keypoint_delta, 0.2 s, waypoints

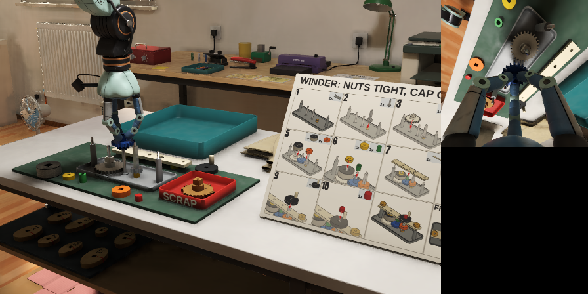R -232 346 1167, 0 100 2, 48 -2 88, 10, tips 0 -12 146, 12 7 147, -12 7 147. Base. Camera 460, 0 31 95, 100 1 0

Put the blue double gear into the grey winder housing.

R500506499505500510495500492t500509496i488493494m511493494
